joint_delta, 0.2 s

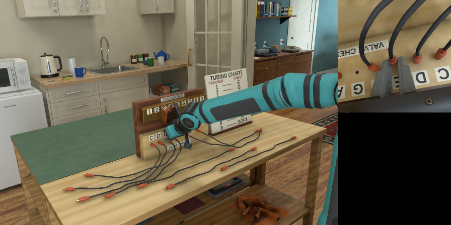R joints 50 -7 119 -25 23 31, 461 -531 75, 34 -66 -67, 88 47 0, 12. Base. Camera 610 638 568, -13 -95 -30, -99 14 -4

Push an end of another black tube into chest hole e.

R501508493501498498489 B500500500
